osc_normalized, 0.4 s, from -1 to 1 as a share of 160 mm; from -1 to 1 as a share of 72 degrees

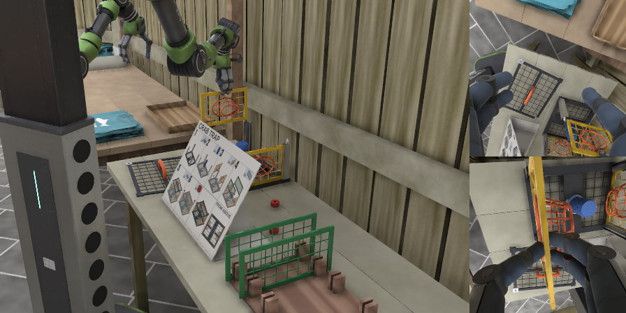R 642 -114 1068, -10 -14 -98, -54 -82 17, 0, tips 0 -10 144, 12 7 146, -12 6 146. L 554 231 1183, 0 0 -100, 94 -34 0, 79, tips 0 49 146, 12 -48 147, -12 -48 147. Base. Camera -1006 -1081 1582, 81 45 -38, 49 -87 0

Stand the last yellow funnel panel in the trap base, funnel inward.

[0.002, 0.002, -0.068, 0.000, 0.000, 0.000, 1.00, 0.000, 0.000, 0.000, 0.000, 0.000, 0.000, 0.000, 0.000, 0.000, 0.000, 0.000, 0.000, 0.000, 0.000, 0.000, -0.26, 0.000, 0.000, 0.000, 0.000, 0.000, 0.000, 0.000, 0.000, 0.000, 0.000, 0.000, 0.000]
